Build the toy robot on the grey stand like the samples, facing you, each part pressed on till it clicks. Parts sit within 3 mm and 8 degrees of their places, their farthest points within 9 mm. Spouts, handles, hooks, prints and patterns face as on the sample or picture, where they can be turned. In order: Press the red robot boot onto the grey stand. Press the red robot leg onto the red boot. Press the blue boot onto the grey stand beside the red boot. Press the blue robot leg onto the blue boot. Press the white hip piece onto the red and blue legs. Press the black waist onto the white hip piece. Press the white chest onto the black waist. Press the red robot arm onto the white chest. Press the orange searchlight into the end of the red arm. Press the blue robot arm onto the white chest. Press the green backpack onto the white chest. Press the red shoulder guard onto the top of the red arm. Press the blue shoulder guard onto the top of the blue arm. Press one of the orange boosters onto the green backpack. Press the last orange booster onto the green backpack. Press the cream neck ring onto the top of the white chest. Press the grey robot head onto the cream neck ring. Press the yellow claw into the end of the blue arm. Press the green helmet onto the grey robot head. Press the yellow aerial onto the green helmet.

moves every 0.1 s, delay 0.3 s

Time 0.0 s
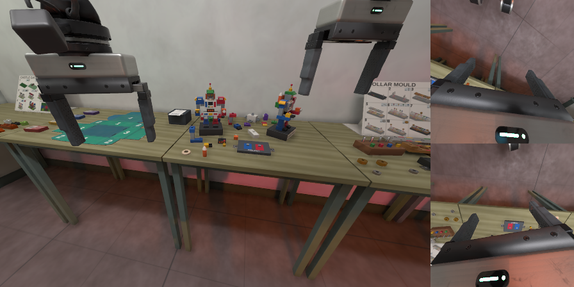C528 R558513323500600500401500489110e596484268 L458530306500600500401500489110e405487259 E493528

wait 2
R502499500500501500500
R505498499501502500500
R508497498501503500500
R511497497501504500500
R514496497502506500500e506498489
R518495496502507500500e506497486
R520494494502508501500e508499485
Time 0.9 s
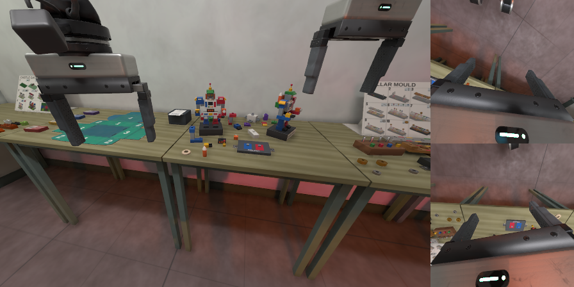C528 R560512322500600501400500492110e597484267 L458530306500600500401500489110e405487259 E493528

R523494493502509502500e510501484
R526494492502510502500e511501482
R528494491503511502500e512502480
R529495489503512502500e513504479
R530497487502512503500e514506478
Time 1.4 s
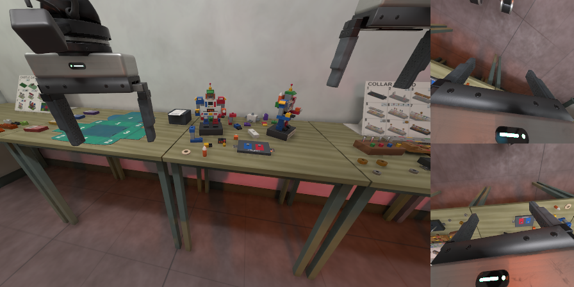C528 R571509319499600505400498507110e602484260 L458530306500600500401500489110e405487259 E493528

R532499486502512504500e515507477
R533501485502513505500e515510476
R532503484502513506500e515512477
R531506483501513506500e516515478
R530509483500513507500e516517478
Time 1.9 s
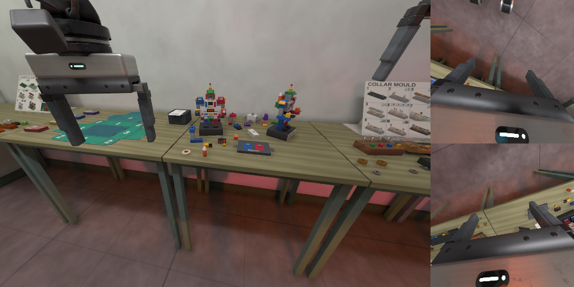C528 R588508313494599510405491529110e609487248 L458530306500600500401500489110e405487259 E493528

R528512484500512508500e515520479
R526515484500511509500e515523481
R523518486499510510500e514524483
R519521488499510511500e514526486
R514523490498508511500e513528489
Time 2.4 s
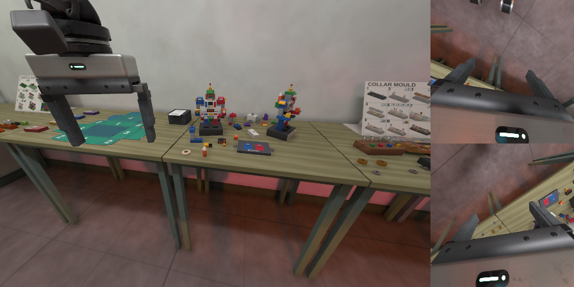C528 R604512304483597515416478550110e618495236 L458530306500600500401500489110e404487259 E493528

R510524493498506511500
R505525496497505511500
R501525498497504510500e510530501
R496524501497502510500e509530506
R492523504496500509500e507527509
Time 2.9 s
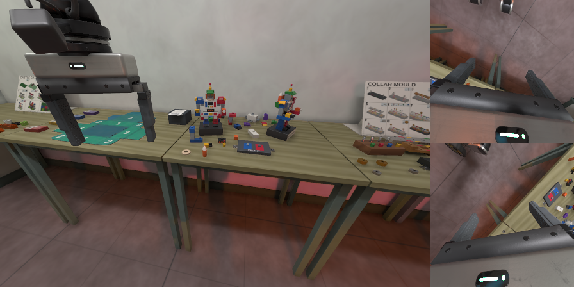C528 R612524299465592516431463563110e625510229 L458530306500600500401500489110e405487259 E493528

R488522507496499508500e505523511
R484519509496498507500e504522515
R482517510496497506500e503521518
R482516512496497504500e502517519
R484516514496498502500e501513520
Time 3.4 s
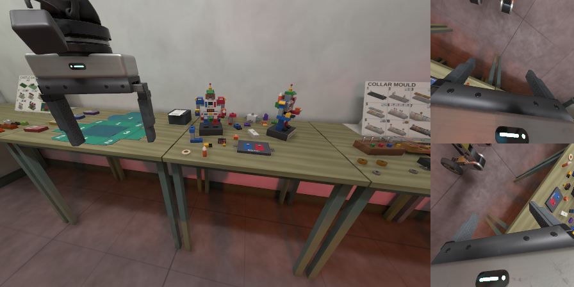C528 R608537300450586511440456567110e630525232 L458530306500600500401500489110e405487259 E493528

R486515515496498499500e500509521
R487515516496498497500e498506521
R487514516496499496500
R487511515497499495500
R488508514497499494500e496497519 Le500500500
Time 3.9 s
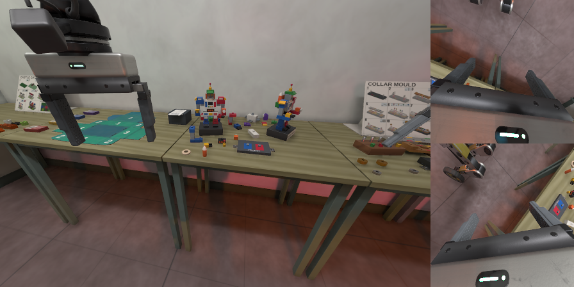C528 R599545308446584502438459567110e630534242 L458530306500600500401500489110e405487259 E493528

R489506514498499493500e495493517
R490505515498499490500e494489518
R491504514498500489500e494487516
R494502511499501490500e495488511
R497500509500501491500e495488510
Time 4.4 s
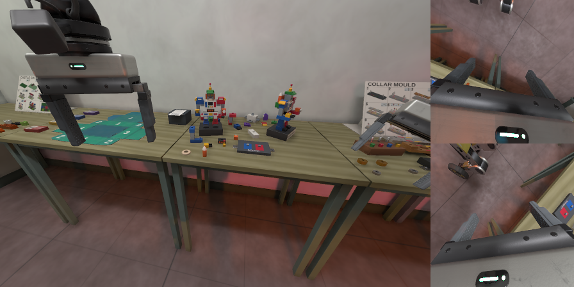C528 R593550315455589496433469568110e628534253 L458530306500600500401500489110e404487259 E493528

R498498509500501491500e495487509
R500497508500501490500e495486508
R501497506501501490500e496487505
R503496505501502491500e496486503
R504495505501503492500e496486502
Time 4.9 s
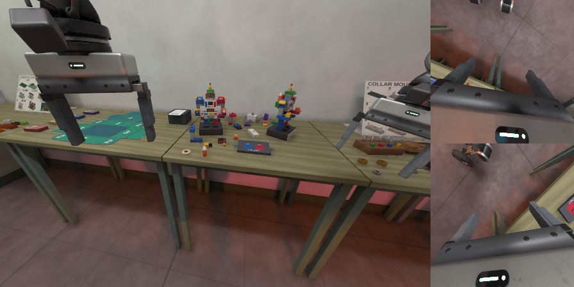C528 R590550321473596495429483569110e625527260 L458530306500600500401500489110e405487259 E493528

R504495505501503492500e496487502
R505495503501502493500e497489501
R505495502501502493500e497490500
R505496502501503494500e497491500
R504496502501502495500e498492499
